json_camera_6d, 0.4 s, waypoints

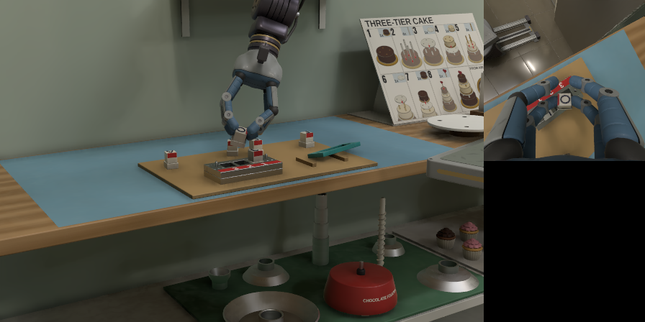R 1 -62 1289, -25 94 -22, -96 -27 -5, 15, tips 18 -16 146, 18 15 147, -18 17 147, -18 -17 147. Base. Camera 379, -1 -97 -26
{"arm": {"position": [0.001, -0.062, 1.289], "rotation": [0.106, -0.202, -0.974, -0.962, -0.268, -0.049], "gripper": 0.015, "thumb": [0.018, -0.016, 0.146], "index": [0.018, 0.015, 0.147], "middle": [-0.018, 0.017, 0.147], "ring": [-0.018, -0.017, 0.147]}, "base": [0.000, 0.000, 0.000]}

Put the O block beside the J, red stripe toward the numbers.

{"arm": {"position": [-0.006, -0.066, 1.299], "rotation": [-0.423, -0.471, -0.774, -0.751, -0.296, 0.590], "gripper": 0.015, "thumb": [0.018, -0.015, 0.146], "index": [0.018, 0.016, 0.146], "middle": [-0.018, 0.007, 0.144], "ring": [-0.018, -0.007, 0.144]}, "base": [0.000, 0.000, 0.000]}
